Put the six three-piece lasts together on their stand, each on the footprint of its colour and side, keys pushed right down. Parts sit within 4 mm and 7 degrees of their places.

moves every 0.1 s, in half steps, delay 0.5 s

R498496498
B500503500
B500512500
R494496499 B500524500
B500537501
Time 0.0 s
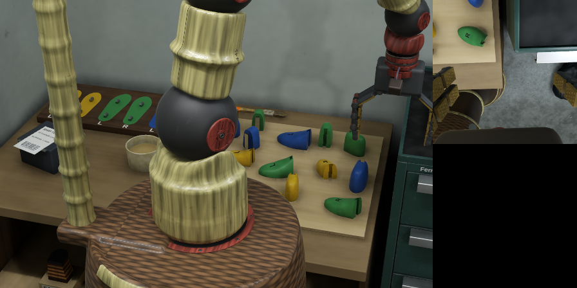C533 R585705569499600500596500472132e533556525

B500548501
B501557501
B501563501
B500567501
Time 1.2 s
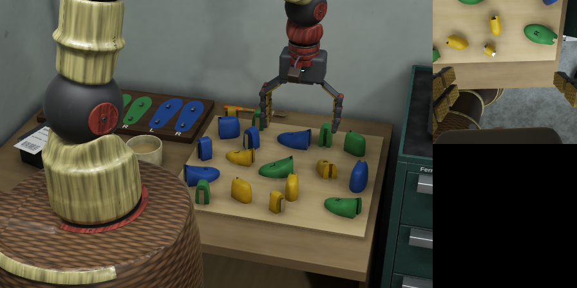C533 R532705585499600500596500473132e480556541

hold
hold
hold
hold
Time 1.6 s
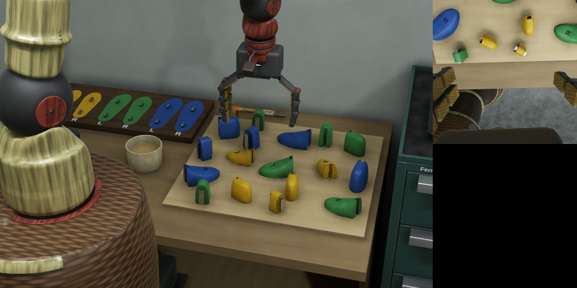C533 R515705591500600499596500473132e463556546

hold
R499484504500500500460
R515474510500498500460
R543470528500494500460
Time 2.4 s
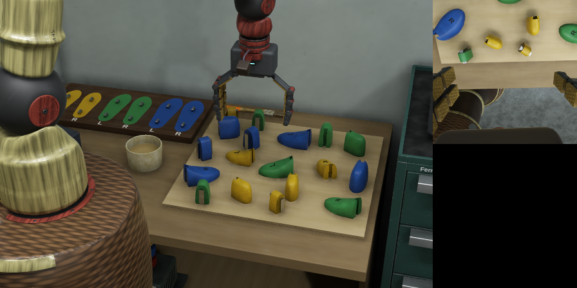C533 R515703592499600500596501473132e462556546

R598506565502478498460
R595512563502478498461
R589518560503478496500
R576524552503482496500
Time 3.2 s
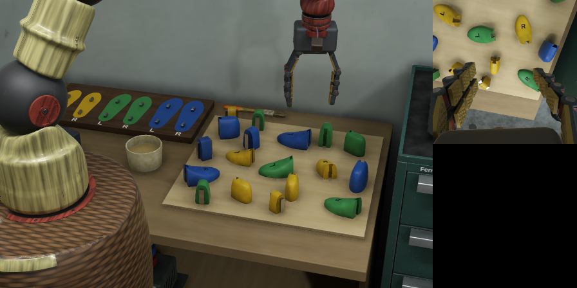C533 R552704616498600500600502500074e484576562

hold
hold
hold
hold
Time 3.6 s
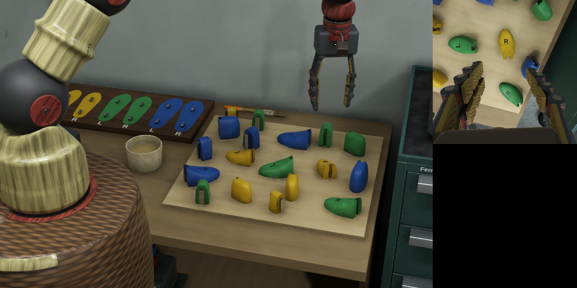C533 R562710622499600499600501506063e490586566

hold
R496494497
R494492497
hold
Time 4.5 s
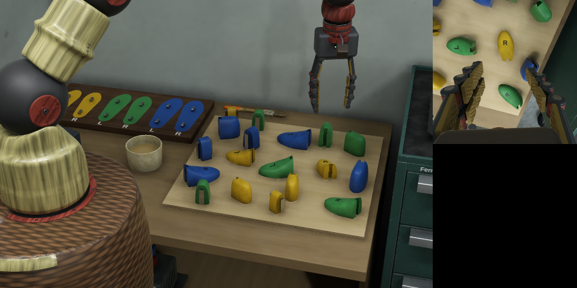C533 R561710622499600500600501506063e490586566

R496542497e505554507
R496550499e507558507
R496546499e507556507
R498538498e505550505
R498532498e505548505
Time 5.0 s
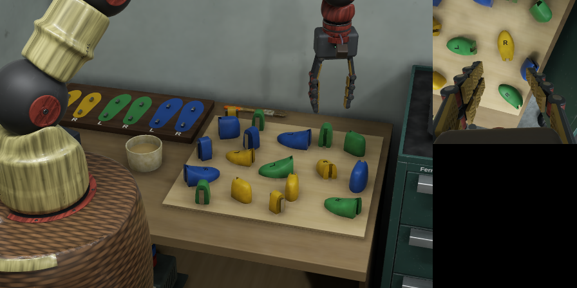C533 R561712622499600500600501506063e490589566

R496530497e503546504
R496532499e503548504
R498534500e505550505
R498534498e505550505
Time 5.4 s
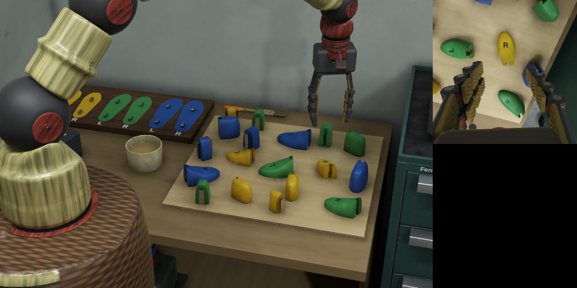C533 R561722622499600500600501506063e491598566

R498534498e505548505
R498528498e503544504
R496516497e501538504
hold
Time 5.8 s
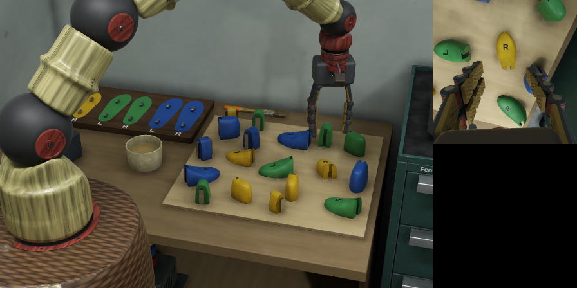C533 R561730622499600500600501506063e490606566

hold
R498494500
hold
hold
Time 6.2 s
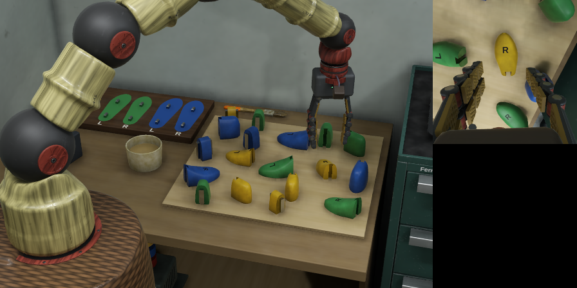C533 R561737622499600500600501506063e490613566

R498506500
R500518498
R502538498
R502554498
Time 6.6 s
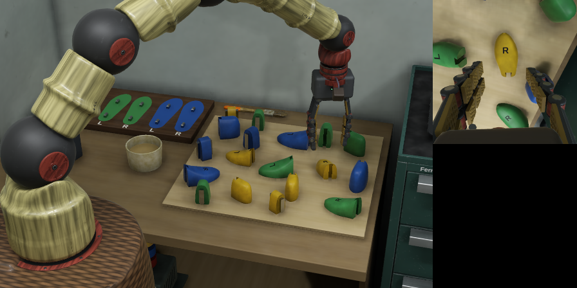C533 R561737622499600500600501506063e490613566

R500564500
R498564500
R498550500
R496534497
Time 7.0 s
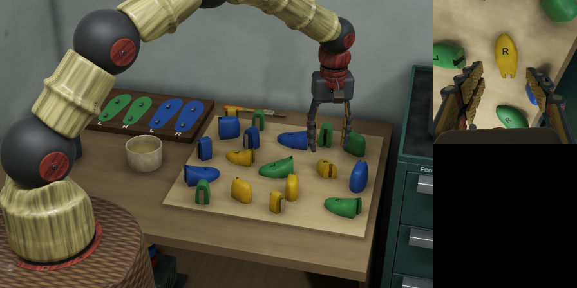C533 R561740622499600500600501506063e491616567

R498514498
hold
hold
R496496497500502500460
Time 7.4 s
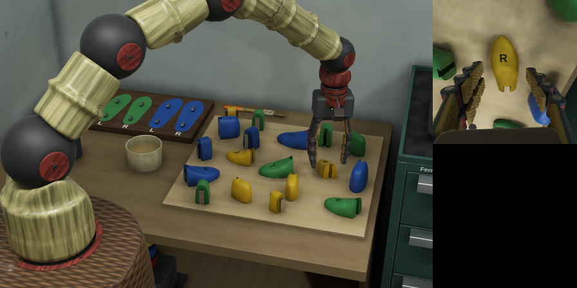C533 R562753622499600500600501506063e494624569

R496498499500502500460
R498496500500500500460
R498496500
R498496498500500500460
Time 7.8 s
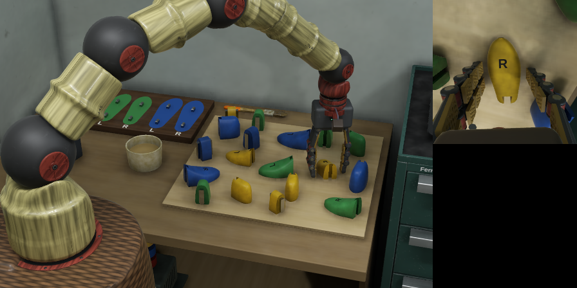C533 R562757622499600500600501506063e495625570

R496496497500500500460
R498496498500500500490
R498496498500500500490
R498496498500500500490
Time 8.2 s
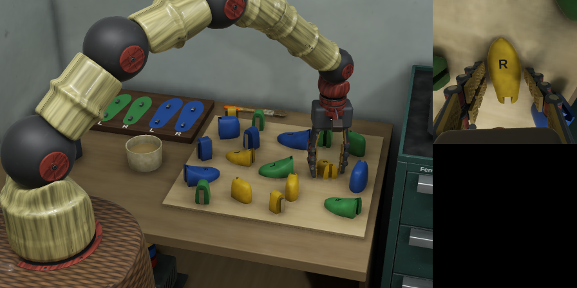C533 R562757622499600500600501505050e495625570

R498484500
R496468499
R485440506
R464418515
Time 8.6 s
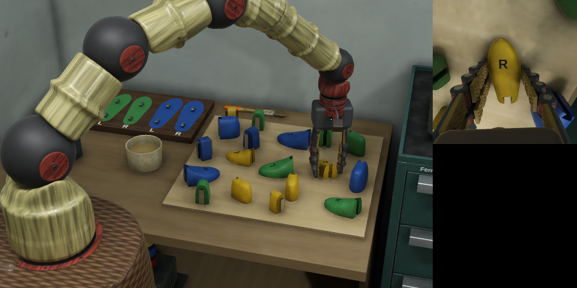C533 R562757622499600500600501505047e495625570

R437412534
R411430551500504500500
R393456561500506502500
R387472564500506502500
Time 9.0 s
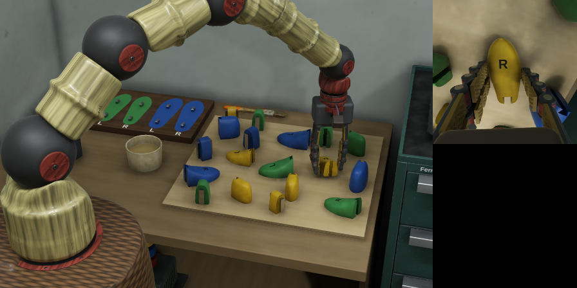C533 R561752623499600500600501505047e493622569

R385484564500506502500
R385490566500508502500
R383494565502508502500
R383494565502508500500
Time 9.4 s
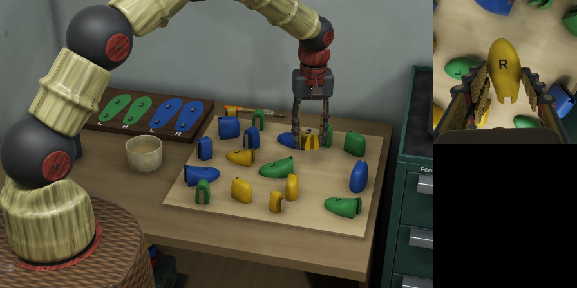C533 R545738632500600500600500503047e482610571

R385496564502508500500
R385494566500508502500
R385496566500508502500
R385496566502508502500
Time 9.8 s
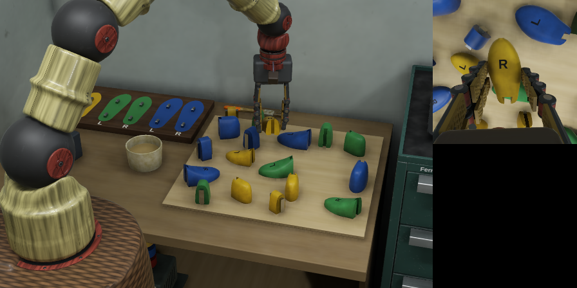C533 R522736646499600500600501498047e470606578

R383496565502506500500
R383494565502506500500
R385494566502508502500
R387496564502508502500
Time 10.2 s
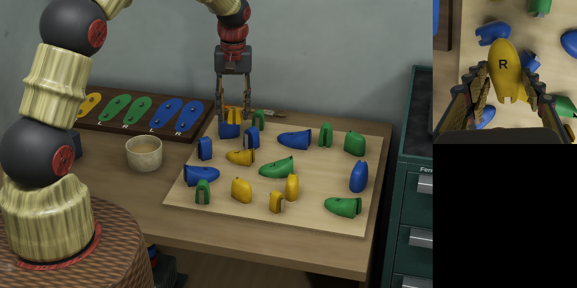C533 R498736660499600499600501492047e458605584

R387498562500508502500
R387496564500508500500
R387494566502508502500
R387494564502508502500
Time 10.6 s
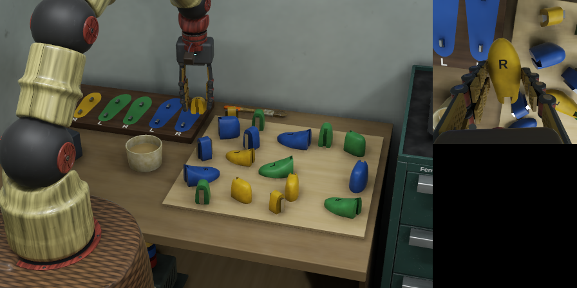C533 R474736674500600500599500487047e446606591

R387496562502508502500
R387496564502506500500
R387498564502506500500
R389500564502508502500
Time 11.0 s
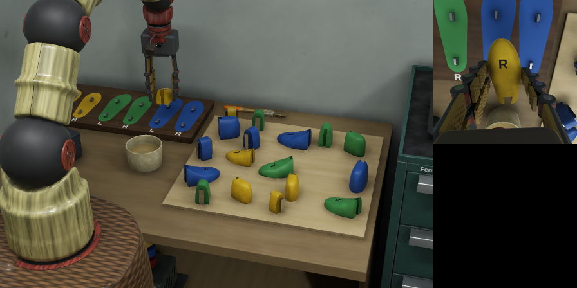C533 R451736688500600499598500481047e434611599

R389506562502508502500
R391514560502506502500
R402524554
R424536542
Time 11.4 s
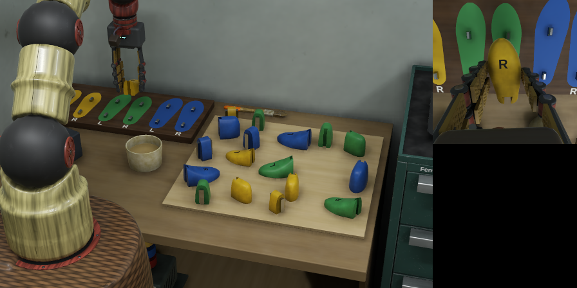C533 R427736702500600500597500476047e422620606

R452538524
R481532510
R498518500
hold
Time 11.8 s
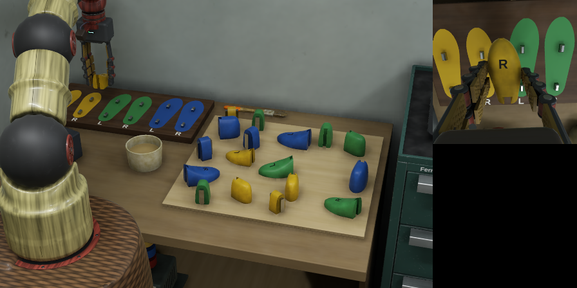C533 R405739715499600499596501472047e411636614

hold
hold
hold
hold
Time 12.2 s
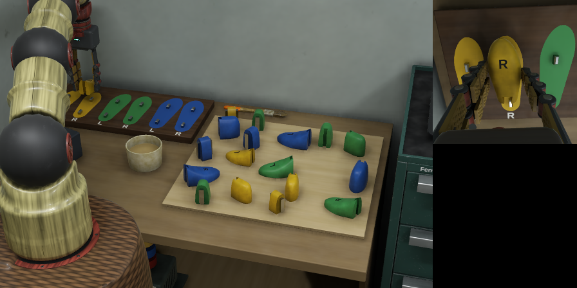C533 R398747719499600500596501472047e408646617

hold
R507494493
hold
hold
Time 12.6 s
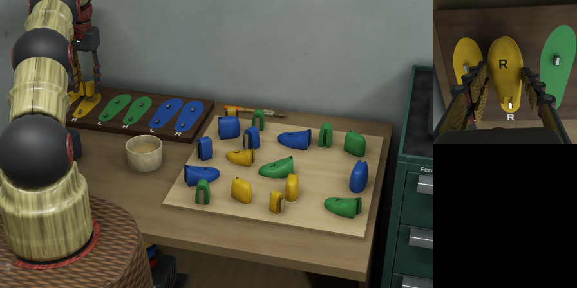C533 R398747719499600500596501472047e408646617

hold
R503510492500500498500
R503522490
R503526490
R501518494500500500500
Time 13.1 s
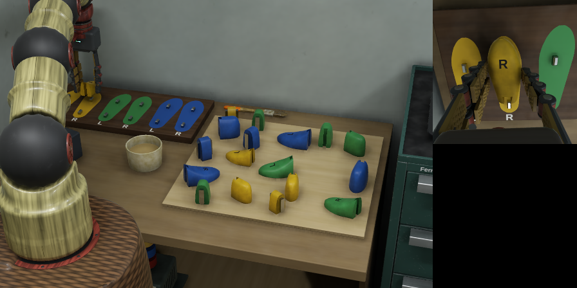C533 R399747719499600500596501472047e408645617

R501514496
R501512496
R503506496
hold
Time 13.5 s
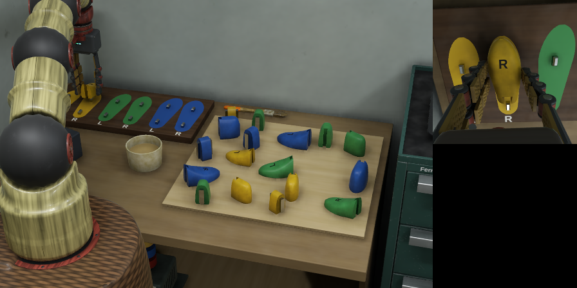C533 R399750718500600500596500472047e408647617

hold
R501498496500500500511
hold
hold
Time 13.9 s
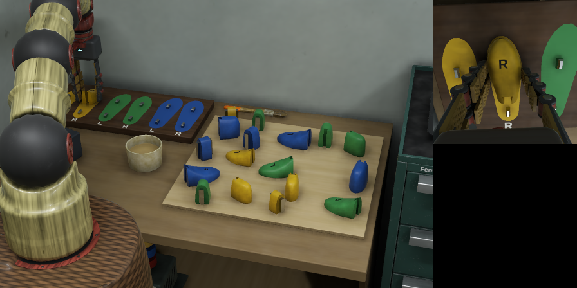C533 R399754718500600500596500472047e408649618

hold
hold
hold
hold
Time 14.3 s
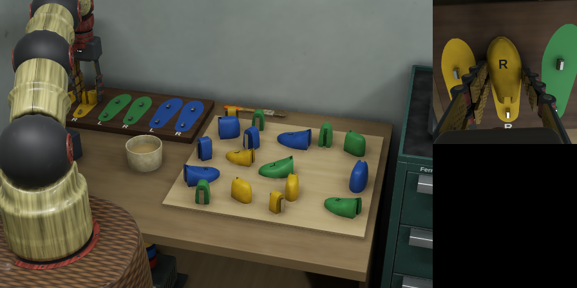C533 R399754718500600500596500472047e408650618

hold
R503484494
R503468494
R510444485
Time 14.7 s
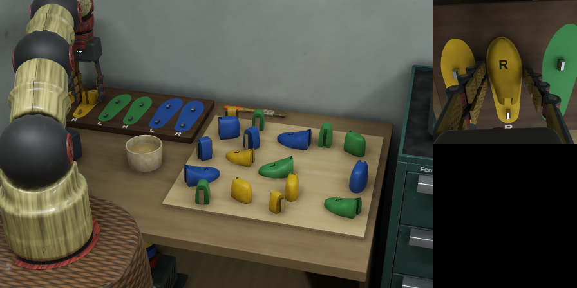C533 R399754718500600500596500472058e408650618

R524420469
R547412450500494500500
R566426428500488500500
R578452411498482500500
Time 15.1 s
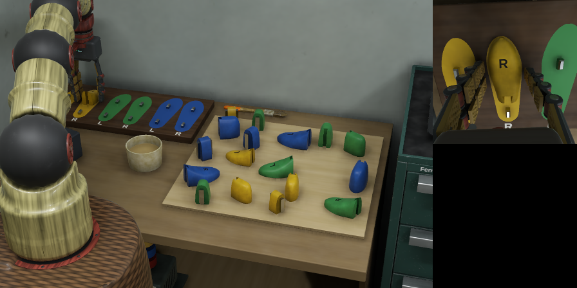C533 R399752718500600500596500472058e408648618

R585468406498476500500
R587480402498472500500
R590488401498470500500
R592492401498470500500
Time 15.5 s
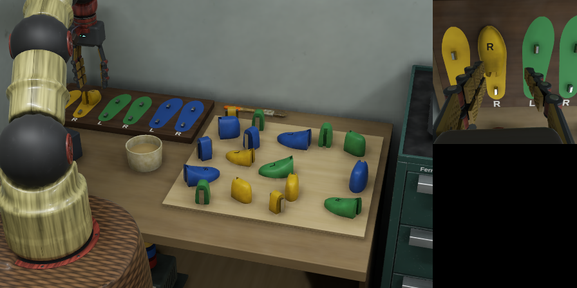C533 R407737709500600500597500476058e412627610

R592494401498472500500
R590494401498472500500
R590494401498470498500
R590494401500470498500
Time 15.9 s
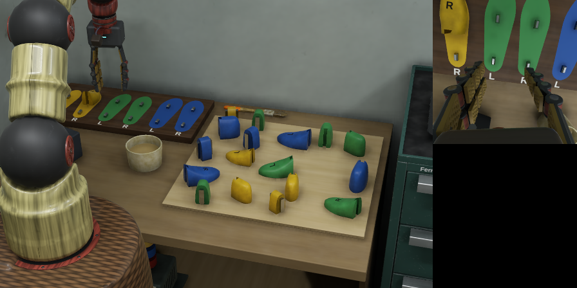C533 R425733689499600500600501494058e421608598

R590496401498472500500
R592494401498472500500
R592496401498472498500
R592494401500470498500
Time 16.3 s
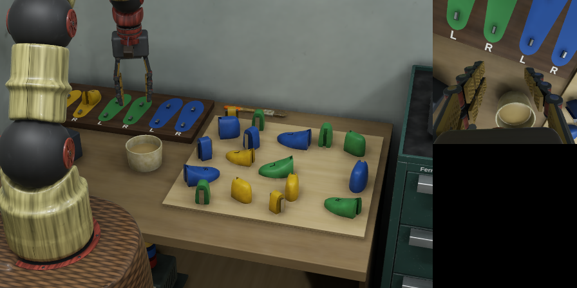C533 R443732669499600500599501515058e430598586

R590496401498470500500
R591494403498472500500
R592496401498472498500
R592496401500472498500
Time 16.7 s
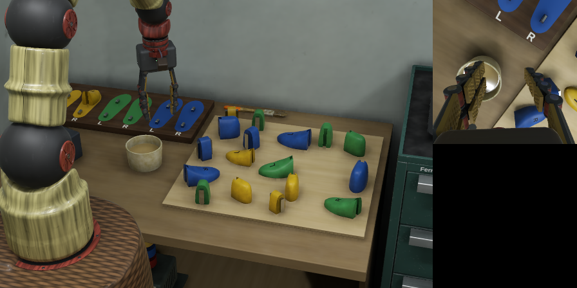C533 R461731649499600501594501535058e438590575

R590498401498470498500
R589504403498472498500
R589510405498476498500
R582518412498482498500
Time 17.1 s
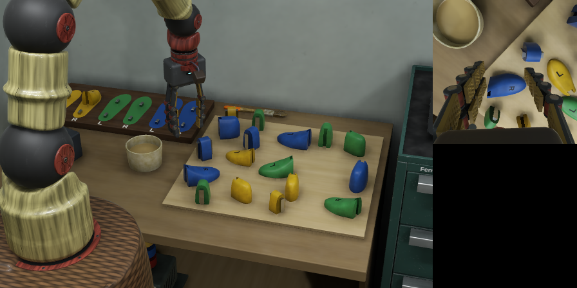C533 R479731629498600501585501553058e446586564

R568528424498488498500
R547534446
R526532471
R511522489
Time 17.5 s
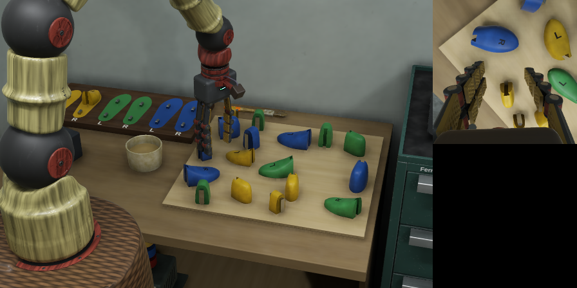C533 R497732609499600501573500569058e454584554

hold
hold
R498496500500500500500
hold
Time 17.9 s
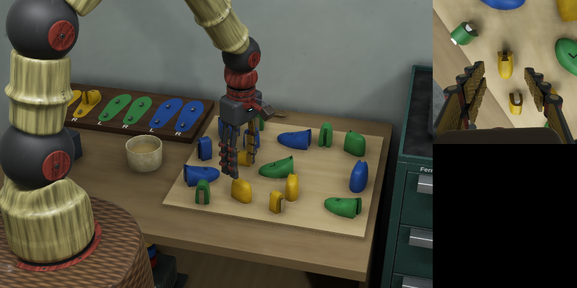C533 R508739597499600500569501573058e461587552

hold
R498512500
R496528499
R496548497
